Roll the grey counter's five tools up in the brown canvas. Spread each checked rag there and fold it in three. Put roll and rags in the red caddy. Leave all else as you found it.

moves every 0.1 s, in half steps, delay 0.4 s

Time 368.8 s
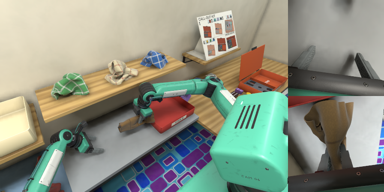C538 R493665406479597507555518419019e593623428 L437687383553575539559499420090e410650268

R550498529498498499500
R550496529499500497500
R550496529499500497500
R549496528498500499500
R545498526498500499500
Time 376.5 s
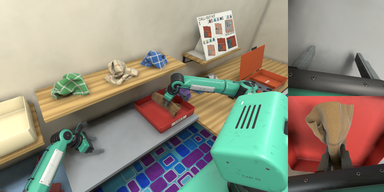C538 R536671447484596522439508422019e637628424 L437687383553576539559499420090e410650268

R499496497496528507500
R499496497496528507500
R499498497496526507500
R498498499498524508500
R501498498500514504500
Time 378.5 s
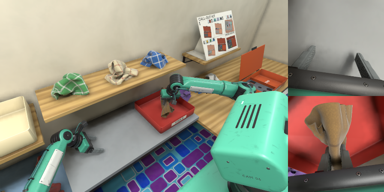C538 R534671448483594529402487485019e635630425 L437687383553576539559499420090e410650268

R495496502502526510500
R496496503502526513500
R495498504502526513500
R494498506502526513500
R493498505502524513500e492502503
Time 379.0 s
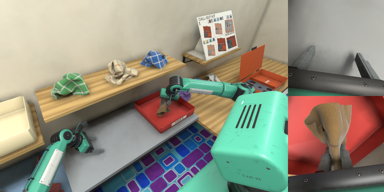C538 R532671449481592534403477510019e634632425 L437687383553576539559499420090e410650268

R492498507504522514500e495504502
R493498510506522514500e497506501
R492498511505524516500
R492498511505524516500
R491498513507522517500
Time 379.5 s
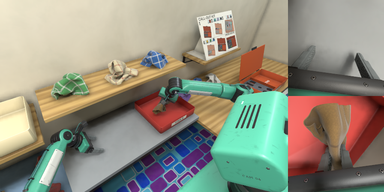C538 R531671451480589540411466530019e634633425 L437687383553576539559499420090e410650268

R491498513507520517500
R491498513507520517500
R490498515507520517500
R489496517509518518500
R488496519510516519500
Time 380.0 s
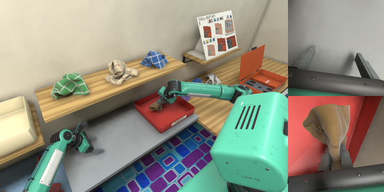C538 R528671455476583550427450548019e633636425 L437687383553576539559499420090e410650268

R484498521513514518500
R482496525516510517500
R482498526516508517500
R484496526517506516500
R487496520514504512500e493506501
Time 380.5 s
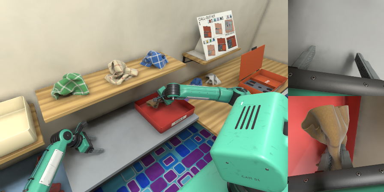C538 R524671460472574561446435554019e631640425 L437687383553576539559499420090e410650268

R492498516511502510500
R494496511507502508500
R497498505504502505500
R499496502504500502500
hold
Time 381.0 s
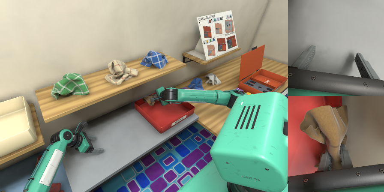C538 R520671467467562571459423548019e630643425 L437687383553576539559499420090e410650268

hold
R501498498
hold
hold
R501498498
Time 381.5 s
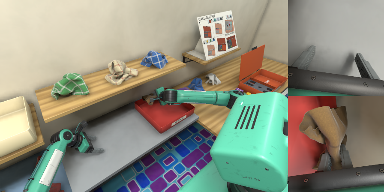C538 R518671469465558574462419546019e630644424 L437687383553576539559499420090e410650268

R502500496496500498500
R502506496491500495500
R503512495488500493500
R503516495484500492500
R504518493481500490500
R504518493479498489500
R506518494480498487500
R506514494480500487500
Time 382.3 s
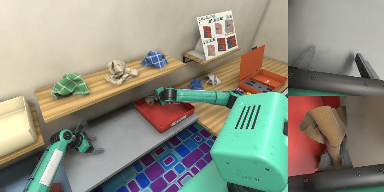C538 R519674468468565569459425552019e629643425 L437687383553576539559499420090e410650268

R505512491479500489500
R504510493479500489500
R504510493479500489500
R504508493481500490500e479490505
R505508491481498488500
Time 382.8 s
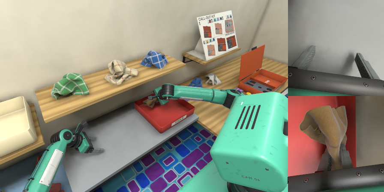C538 R520679467475579556452440563019e625642426 L437687383553576539559499420090e410650268

R505508491480498487500
R504508493479500489500
R503506495481500492500
R503504495485500494500
R503502495491500495500
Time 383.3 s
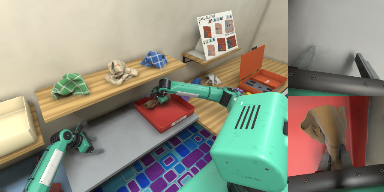C538 R520682465484591539445459573019e620640427 L437687383553576539559499420090e410650268

hold
R503500499498500499500
hold
hold
hold
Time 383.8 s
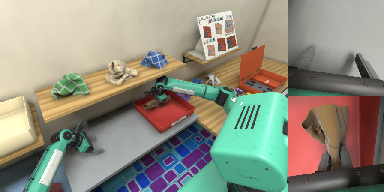C538 R521684464491597524443475578019e616640427 L437687383553576539559499420090e410650268

hold
hold
hold
hold
R501498498498500499500
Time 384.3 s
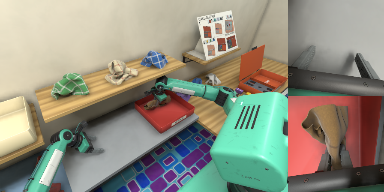C538 R521684464491597523442476578019e615640427 L437687383553575539559499420090e410650268

R502498496496500498500
R502500496493500496500
R502502496489500494500
R502502496486500493500
R500502496483500493500
R502500496483500493500
R505500496486500493500
R503500495486500493500
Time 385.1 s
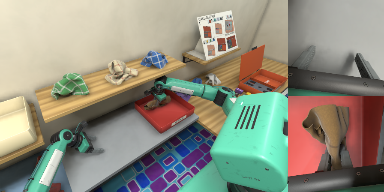C538 R521685464494598518442482579019e613640428 L437687383553576539559499420090e410650268

R503500495486500493500
R502498496488500493500
R502498496490500497500
R502498496495500497500
hold
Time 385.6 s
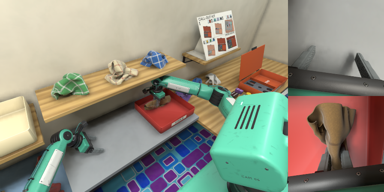C538 R521686463502600502441500581019e606639428 L437687383553576539559499420090e410650268

hold
hold
hold
hold
hold
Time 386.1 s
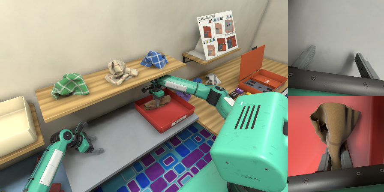C538 R521686463505600496441507580019e604639428 L437687383553575539559499420090e410650268

hold
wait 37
R504500497499500502510
R504500497499500502508
R503498495500500500500
R503496495
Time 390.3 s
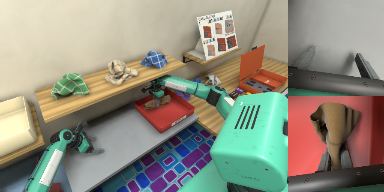C538 R521686463505600496441507580019e604639428 L437687383553575539559499420090e410650268

hold
hold
hold
hold
hold
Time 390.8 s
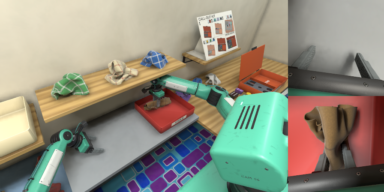C538 R522686462505600496441507580027e604639428 L437687383553575539559499420090e410650268

hold
hold
hold
hold
hold
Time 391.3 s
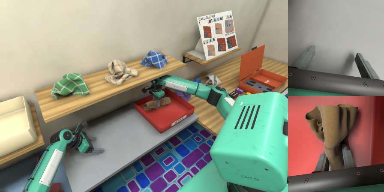C538 R522686462505600495441507580027e604639428 L437687383553575539559499420090e410650268

hold
hold
hold
hold
hold
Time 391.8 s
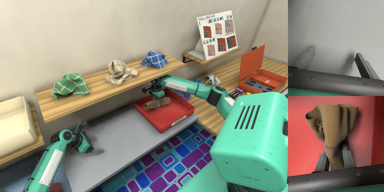C538 R522686462505600495441507580027e604639428 L437687383553575539559499420090e410650268

hold
hold
hold
hold
R503498499
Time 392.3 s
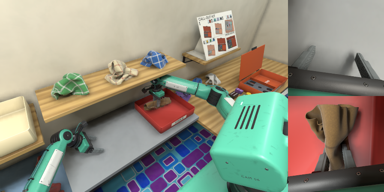C538 R522686462505600495441507580027e604639428 L437687383553575539559499420090e410650268

R506498501
R508498502
R509498505
R509498505
R511498506499500502500
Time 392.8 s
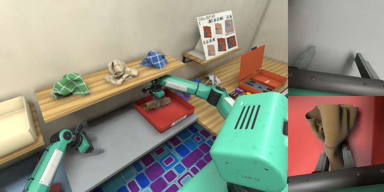C538 R522686462505600496441507580027e604639428 L437687383553575539559499420090e410650268

R511498506501500503500
R512500507
R511498506
R511498506
R511498506499500502500
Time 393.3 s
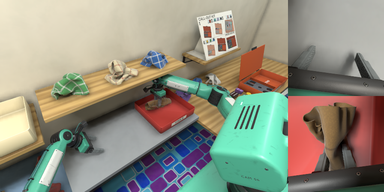C538 R525686464504600495441506580027e607639428 L437687383553575539559499420090e410650268

R511498506
R510498503
R506498501
hold
hold
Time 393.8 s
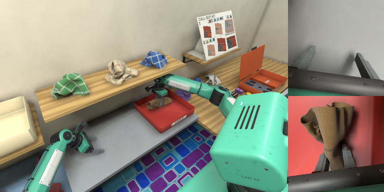C538 R527686466503600495441506580027e609639428 L437687383553575539559499420090e410650268

hold
hold
hold
hold
hold
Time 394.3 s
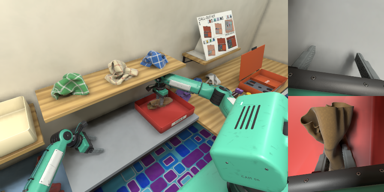C538 R528686466503600495441506580027e609639428 L437687383553575539559499420090e410650268

hold
hold
hold
hold
hold
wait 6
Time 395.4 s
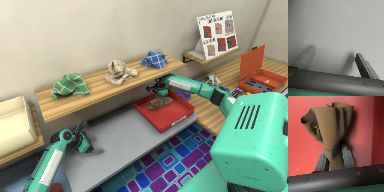C538 R528686466503600495441506580027e609639428 L437687383553575539559499420090e410650268

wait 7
R503498499502500501493
hold
R501498498500500500493
hold
R501498498500500500493
hold
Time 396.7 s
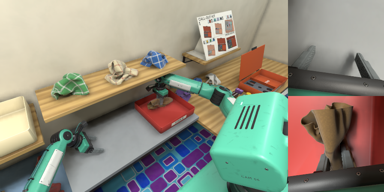C538 R528686466503600496441505580020e609639428 L437687383553575539559499420090e410650268

hold
hold
hold
hold
hold
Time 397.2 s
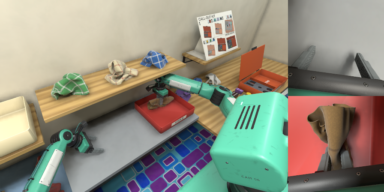C538 R528686466503600496441505580019e609639428 L437687383553575539559499420090e410650268

hold
hold
hold
hold
hold
hold
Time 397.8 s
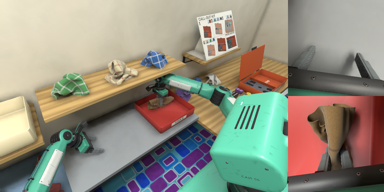C538 R528686466503600496441505580019e609639428 L437687383553575539559499420090e410650268

hold
hold
hold
hold
hold
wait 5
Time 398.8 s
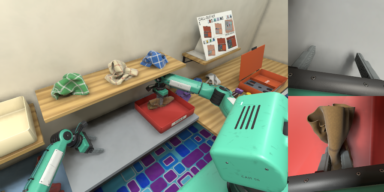C538 R528686466503600496441505580019e609639428 L437687383553575539559499420090e410650268

hold
hold
hold
hold
hold
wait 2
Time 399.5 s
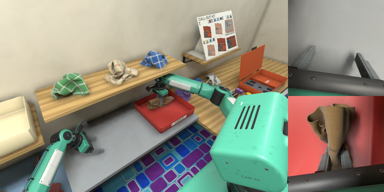C538 R528686466503600496441505580018e609639428 L437687383553575539559499420090e410650268

hold
hold
R501498498504502502500
R501498498507502504500
R501498498511500506500
R498498499512500507500
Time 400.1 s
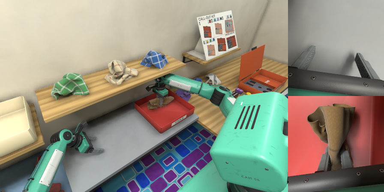C538 R528686466503600496441505580018e609639428 L437687383553575539559499420090e410650268

R496496498515500506500
R497496496517500507500
R497496496519500508500
R496496498518502509500
R495494497516502508500
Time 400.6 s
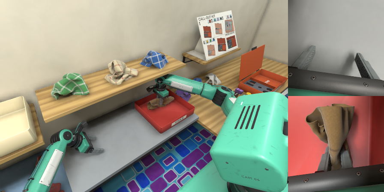C538 R527686466499600504441496581018e614640428 L437687383553575539559499420090e410650268

R495492497517500507500
R495490497519500508500
R495488497519502508500
R495488497519502508500
R492488498519502508500
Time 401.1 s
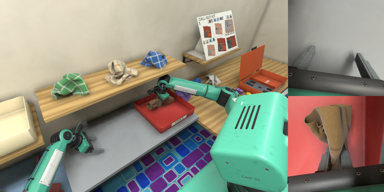C538 R526685466492598519442480579018e618640427 L437687383553575539559499420090e410650268

R492488498517500507500
R495490497513500505500
R497492496512500504500
R497494496507500504500
R500494500504502502500
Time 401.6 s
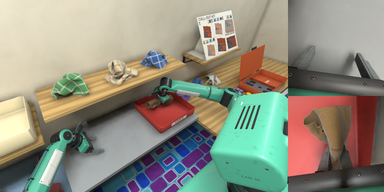C538 R524683466486592536445462575018e622641426 L437687383553575539559499420090e410650268

R501496498
R501498498502500501500
R501498498
hold
hold
